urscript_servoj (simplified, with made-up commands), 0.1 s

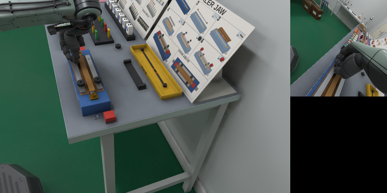R joints 10 18 75 36 -99 -98, 551 32 876, 0 0 -100, -3 100 0, 14, tips 19 41 147, 31 74 149, 7 73 149, -13 49 73. Torso joints 789. Base. Camera 375 -690 1361, 42 61 -68, 86 -51 7
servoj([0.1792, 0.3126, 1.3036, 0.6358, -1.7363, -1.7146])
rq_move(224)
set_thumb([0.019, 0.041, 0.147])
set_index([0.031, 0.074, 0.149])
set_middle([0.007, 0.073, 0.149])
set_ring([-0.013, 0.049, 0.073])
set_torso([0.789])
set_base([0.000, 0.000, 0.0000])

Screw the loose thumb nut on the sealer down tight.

servoj([0.1974, 0.1860, 1.4836, 0.6349, -1.5607, -1.3892])
rq_move(255)
set_thumb([0.023, 0.068, 0.137])
set_index([0.028, 0.059, 0.144])
set_middle([0.008, 0.061, 0.144])
set_ring([-0.013, 0.050, 0.070])
set_base([0.000, 0.000, 0.0006])
